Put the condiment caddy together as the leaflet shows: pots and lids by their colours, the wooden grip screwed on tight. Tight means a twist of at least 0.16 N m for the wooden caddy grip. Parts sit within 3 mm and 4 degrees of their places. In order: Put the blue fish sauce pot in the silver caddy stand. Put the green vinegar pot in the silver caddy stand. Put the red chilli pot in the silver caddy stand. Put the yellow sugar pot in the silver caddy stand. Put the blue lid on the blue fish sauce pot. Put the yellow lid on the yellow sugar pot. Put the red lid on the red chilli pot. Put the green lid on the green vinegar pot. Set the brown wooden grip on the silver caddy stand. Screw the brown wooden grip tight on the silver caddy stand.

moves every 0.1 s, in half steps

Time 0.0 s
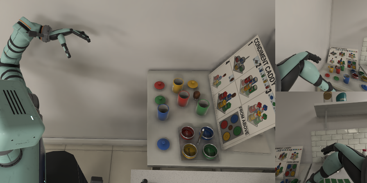C550 R511651296552551569585463463081t513490603i518589604m503589605e444634205 L438647426566558452430525434080t513510603i518411604m503411605e345685440

R497498499 L497496499
R497490497e494490502 L497490497e492490497
R494472496e484466504 L494476496e479468491
R492454497501500497500e475440508 L492458497501500497500e474446489
R491446495e474430511 L492446497e475436493
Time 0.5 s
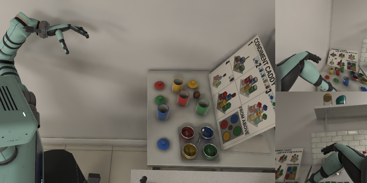C550 R510644296552550569585462463081t513490603i518589604m503589605e441627206 L437640426566558452430526434080t513510603i518411604m503411605e341678439

R494448496e477430512 L495446498e483432496
R501454497e482432514 L502452499e486438497
R504464500e488436513 L504462500e488446498
R504476500e495442513 L504474500499500503500e486456497
R504492498499500503500e499466509 L504490500e490474497
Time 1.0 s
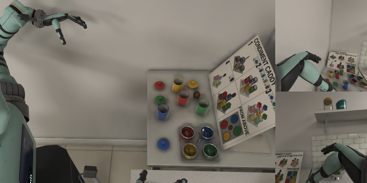C550 R511634296552550569585462463081t513490603i518589604m503589605e437609209 L437630426566558452429525434080t513510603i518411604m503411605e337662438

hold
L499498498
hold
hold
B501500499
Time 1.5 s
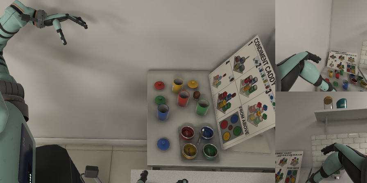C550 R511635296552551569585463463081t513490603i518589604m503589605e437608209 L438631426566558452429525434080t513510603i518411604m503411605e337661438

B504499490
B510497475
B516495459
B521494446
B524492438
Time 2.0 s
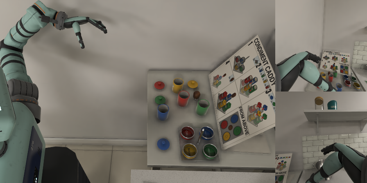C550 R515635278561551561579463452081t513490603i518589604m503589605e431608204 L460631418558558443421525444080t513510603i518411604m503411605e358661443

B526491434
B526492434
R497496497 B523493439
B519494449
B515495462
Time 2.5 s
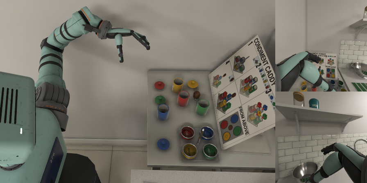C550 R518635249573551546567463435081t513490603i518589604m503589605e417608195 L495631397544558432410525463080t513510603i518411604m503411605e402661444

B509497478
hold
hold
hold
hold
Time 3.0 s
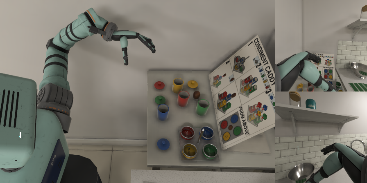C550 R516635246574551544565463434081t513490603i518589604m503589605e415608194 L498631395543558431410525465080t513510603i518411604m503411605e409661443

hold
hold
hold
hold
hold
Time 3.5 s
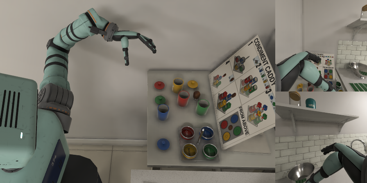C550 R517635246574551544565463434081t513490603i518589604m503589605e415608194 L498631395543558431410525465080t513510603i518411604m503411605e409661443

hold
Li499500500m500510501
Li497500500m500536490
Li496500500m501549470
Li496500500m502538462
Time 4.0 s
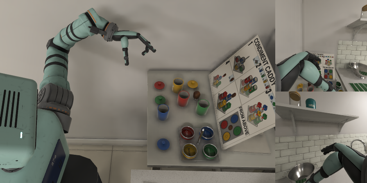C550 R517635246574551544565463434081t513490603i518589604m503589605e415608194 L498631395543558431410525465065t513510603i515411604m504454587e409661443

Lm502518470
Lm501505486
Lm500502494
Lm500500496
L499498498m500500497
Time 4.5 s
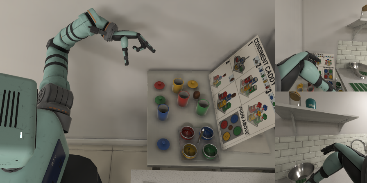C550 R517635246574551544565463434081t513490603i518589604m503589605e415608194 L498631395543558431410525465060t513511603i513412604m505463563e409661443

L503504497503502501500
L509516494506504504500e519508503
L519530492507506508500e533516506
L530544488513508512500e545516510
L536554481521512513500e558516504
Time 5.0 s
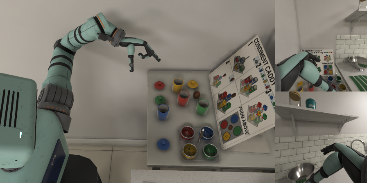C550 R517635246574551544565463434081t513490603i518589604m503589605e415608194 L503640393534567434406521473060t513511603i513412604m505464563e416664444

L539560473526514515500e571514504
L541564468532516515500e576508501
L541566468540518514500e579502498
L537566470547518515500e584492494
L535560475551518514500e579484492
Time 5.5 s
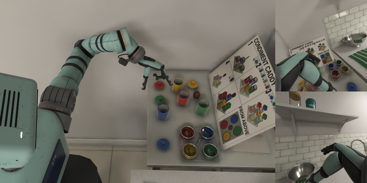C550 R517635246574551544565463434081t513490603i518589604m503589605e415608194 L514660385514590459401513495060t513511603i513412604m505464563e437665444

L534552484554516510500e573474488
L532542494558514509500e566470488
L526530505557512507500e556468488
L523520514554508504500e544464486
L519510520548506502500e533464486
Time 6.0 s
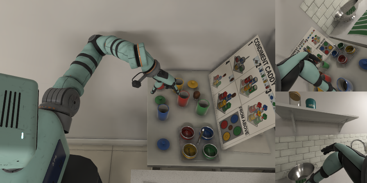C550 R517635246574551544565463434081t513490603i518589604m503589605e415608194 L523670388505599509401504511060t513511603i513412604m505464563e453657441

L514502523542504502500e527472491
L508498520533502502500e520478492
L505496517524500501500e511484495
L503496512515500500500
L500496504506500500500
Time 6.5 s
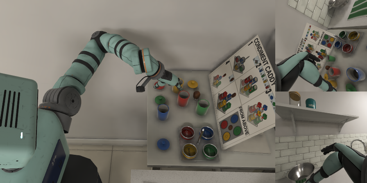C550 R517635246574551544565463434081t513490603i518589604m503589605e415608194 L525670393504594533401500513060t513511603i513412604m505464563e458651439

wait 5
L495496498
hold
L497496499
hold
hold
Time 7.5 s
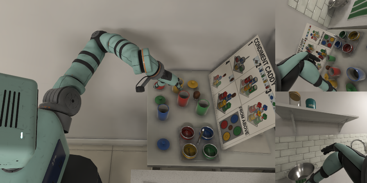C550 R517635246574551544565463434081t513490603i518589604m503589605e415608194 L525670393504594533401500513060t513511603i513412604m505464563e458650439

L489524500500508500500t500496501i500504501
L483554500500516500500t500491501i500510501e479558511
L484574502500520500500t500488501i500512501e478592509
L488586503500524500500t500492501i500506500e475610502
L492582501502522499500t500482501i500514501m500500498e475606493
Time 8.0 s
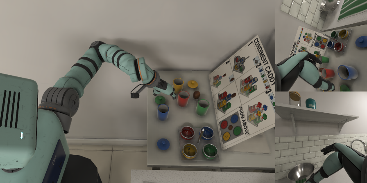C550 R517635246574551544565463434081t513490603i518589604m503589605e415608194 L522685393509594532404500528043t513500605i513425606m505464563e453668440

L494570500502518499500t500497500i500500499m500499500e476590488
L497546499500512500500t500499499i500500499m500500501e481560490
L497528499500508500500t500503499i500495499m500500501e488534492
Lt501483498i501515499m500500498e496516495
L497502499t500501500i500499500m500500499
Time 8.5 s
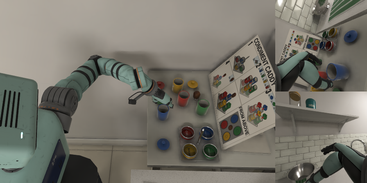C550 R517635246574551544565463434081t513490603i518589604m503589605e415608194 L522698393513594531407500538032t513491605i513430606m505463562e448683438

L497498499t500504500i500497500m500500501
Lm500500501
hold
L497506499
L497528499
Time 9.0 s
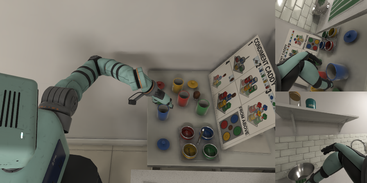C550 R517635246574551544565463434081t513490603i518589604m503589605e415608194 L522699393513594531407500538037t513495605i513427606m505463562e448684438

L498542501
L498544501
L497536499t500495500i500503500
L497518499
L497504499t500495500i500503500
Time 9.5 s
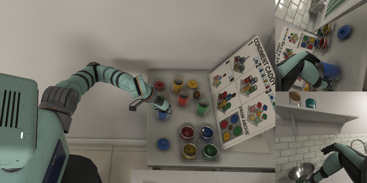C550 R517635246574551544565463434081t513490603i518589604m503589605e415608194 L522709393513594531407500538033t513492605i513429606m505463562e444692436

Lt500496500i500504500e502508495
Lt500496500
Li500498500
Lt500494499i500506499
Lt501485498i501516498m500500497
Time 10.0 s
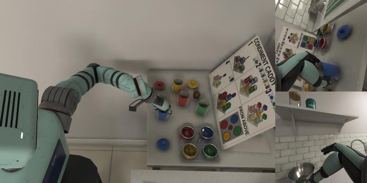C550 R517635246574551544565463434081t513490603i518589604m503589605e415608194 L522709393513594531407500538029t513488605i513429606m505463562e444693435

Lt501477495i502526495
hold
L503488497500502500500t502474494i503526494m500500497
L515466490500508500500
L535454479500512500500m500500497
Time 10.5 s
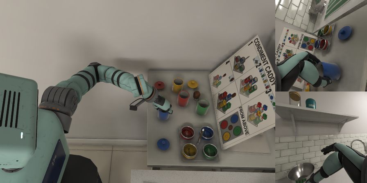C550 R517635246574551544565463434081t513490603i518589604m503589605e415608194 L524706392513594530408500540027t513487604i513432605m505463558e447691436

L562458466500516500500t501475494m500500497
L580466457502518499500e590492468
L586472452499516498500e591504454
L587476449499516498500t502475494m500500498e587506448
L586478450499518498500e582504443
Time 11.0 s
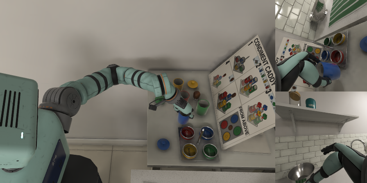C550 R517635246574551544565463434081t513490603i518589604m503589605e415608194 L545698381517594529415499553027t513487604i514432605m505463554e470687426

L584480451499518498500e577502439
L582486452499518498500
L571498458499516498500
L547516472500514496500
L523522486500510496500
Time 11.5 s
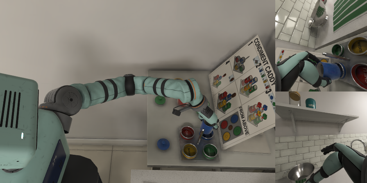C550 R517635246574551544565463434081t513490603i518589604m503589605e415608194 L565698369521594526424499565027t513487604i514432605m505463553e486688412

L507512495
L499502498499502498500
hold
hold
L498502501
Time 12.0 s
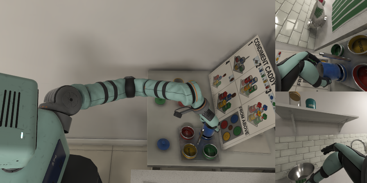C550 R517635246574551544565463434081t513490603i518589604m503589605e415608194 L566700369523594525426500567027t513487604i514432605m505463553e486689411

L497506503
L496510502
L496514502
L498518501
L497518499t503475494m500499499
